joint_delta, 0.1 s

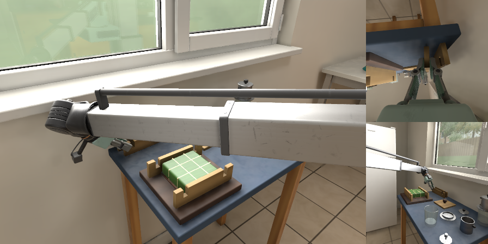R joints 56 82 279 276 -42 -100 -58, 450 -865 45, -70 -14 -70, 7 -99 12, 11. Torso joints 621. Base. Camera 695 -236 492, -53 -70 -48, -80 59 2

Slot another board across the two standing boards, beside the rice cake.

R500503499499500498498489 B500500500
